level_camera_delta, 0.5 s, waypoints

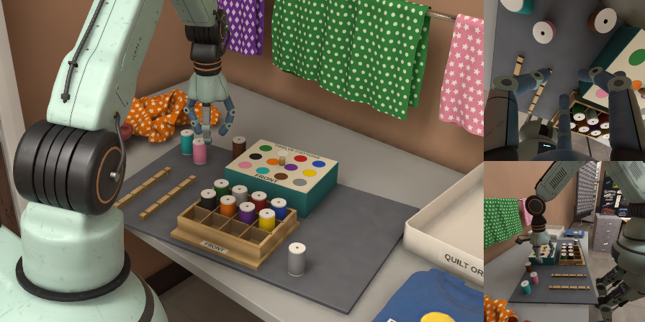R -73 701 1335, 0 100 0, 83 0 -56, 44, tips 0 -30 146, 26 15 147, -26 15 147. Base. Camera 1603, 0 50 86, 100 0 0

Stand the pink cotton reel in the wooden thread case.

R470524562501484500499t500500500i500500500m500500500 B500500500
